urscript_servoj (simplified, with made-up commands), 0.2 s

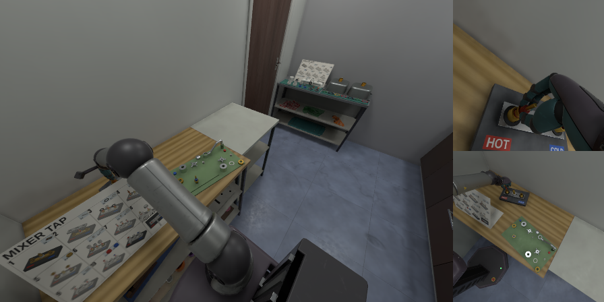R joints -6 55 -1 64 2 21 1, 774 85 106, 5 3 -100, 100 6 5, 7, tips 15 34 124, 24 56 125, 6 56 124, -10 43 56, -22 42 51. Torso joints 685. Base. Camera -5 90 756, 46 -56 -68, -77 -64 0
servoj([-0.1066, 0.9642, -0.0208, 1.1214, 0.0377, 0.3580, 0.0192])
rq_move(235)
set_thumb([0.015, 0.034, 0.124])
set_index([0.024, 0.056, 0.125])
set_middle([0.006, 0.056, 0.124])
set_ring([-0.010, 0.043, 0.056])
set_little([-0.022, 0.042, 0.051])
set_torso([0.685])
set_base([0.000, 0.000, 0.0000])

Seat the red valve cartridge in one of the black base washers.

servoj([-0.1081, 0.9786, -0.0217, 1.1191, 0.0374, 0.3492, 0.0203])
rq_move(255)
set_thumb([0.018, 0.056, 0.115])
set_index([0.021, 0.043, 0.120])
set_middle([0.005, 0.046, 0.119])
set_ring([-0.011, 0.042, 0.056])
set_little([-0.021, 0.042, 0.051])
set_base([0.000, 0.000, 0.0001])
